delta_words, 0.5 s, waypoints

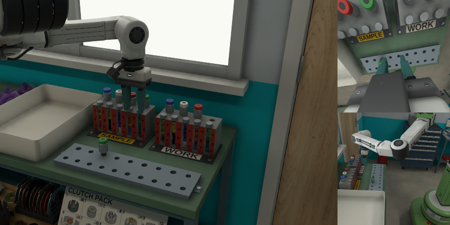R -94 467 1000, 1 100 0, 93 0 -37, 36. Base. Camera 1434, 1 44 90, 100 -2 0

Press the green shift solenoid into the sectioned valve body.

R left 94 down 64 near 32 tipaway 0 B500500500
